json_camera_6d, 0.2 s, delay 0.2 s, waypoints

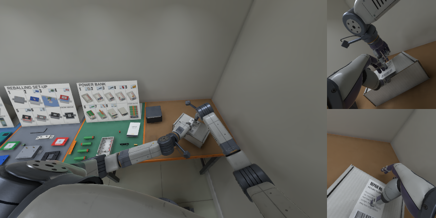R 233 80 768, -15 67 72, 61 -52 60, 96, tips 15 -7 124, 24 105 125, 6 106 125, -10 40 66, -22 39 60. L 151 138 690, 38 24 89, -52 85 -1, 22, tips 15 -28 125, 24 -66 125, 7 -66 125, -10 -40 66, -21 -39 60. Base. Camera 691, 0 -69 -72
{"right": {"position": [0.233, 0.080, 0.768], "rotation": [-0.781, -0.528, 0.332, 0.606, -0.516, 0.605], "gripper": 0.096, "thumb": [0.015, -0.007, 0.124], "index": [0.024, 0.105, 0.125], "middle": [0.006, 0.106, 0.125], "ring": [-0.010, 0.040, 0.066], "little": [-0.022, 0.039, 0.060]}, "left": {"position": [0.151, 0.138, 0.690], "rotation": [0.765, 0.463, -0.448, -0.521, 0.853, -0.007], "gripper": 0.022, "thumb": [0.015, -0.028, 0.125], "index": [0.024, -0.066, 0.125], "middle": [0.007, -0.066, 0.125], "ring": [-0.010, -0.040, 0.066], "little": [-0.021, -0.039, 0.060]}, "base": [0.000, 0.000, 0.000]}

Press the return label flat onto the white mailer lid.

{"right": {"position": [0.213, 0.091, 0.743], "rotation": [-0.789, -0.520, 0.328, 0.610, -0.596, 0.522], "gripper": 0.096, "thumb": [0.015, -0.008, 0.124], "index": [0.024, 0.106, 0.125], "middle": [0.006, 0.106, 0.125], "ring": [-0.010, 0.040, 0.066], "little": [-0.021, 0.039, 0.060]}, "left": {"position": [0.111, 0.132, 0.655], "rotation": [0.787, 0.445, -0.427, -0.396, 0.895, 0.204], "gripper": 0.039, "thumb": [0.015, -0.020, 0.125], "index": [0.024, -0.074, 0.125], "middle": [0.007, -0.075, 0.125], "ring": [-0.010, -0.040, 0.066], "little": [-0.021, -0.039, 0.059]}, "base": [0.000, 0.000, 0.000]}
